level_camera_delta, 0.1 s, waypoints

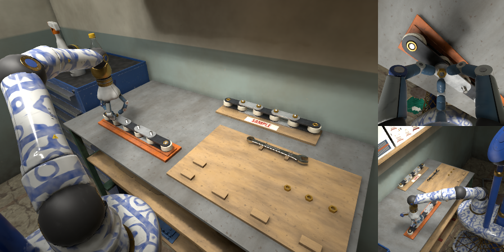R -355 479 790, 0 100 1, 89 1 -45, 25, tips 0 -21 133, 18 10 133, -17 10 132. Base. Camera 542, -4 58 82, 100 7 0

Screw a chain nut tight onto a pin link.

R500499500500401499499t500500500i501500500m500500500 B500500500
